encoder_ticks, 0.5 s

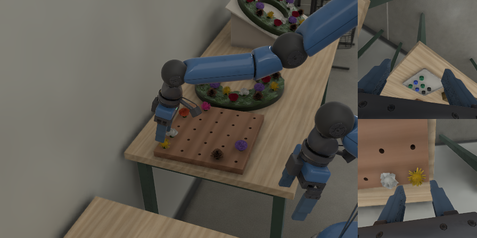R joints 0 47 44 -6 -77 22, 738 -241 827, 23 -10 -97, 38 93 0, 46. L joints -14 1 127 -5 -110 12, 453 136 887, 30 0 -95, 0 100 0, 94. Torso joints 636. Base. Camera 716 800 1618, -2 -81 -58, -99 8 -7
2052,2580,2544,1984,1169,2303,46,1884,2056,3487,1997,793,2187,94,636,0,0,2048

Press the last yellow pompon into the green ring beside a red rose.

2051,2595,2461,1983,1237,2310,46,1884,2056,3487,1997,793,2187,94,636,0,0,2048
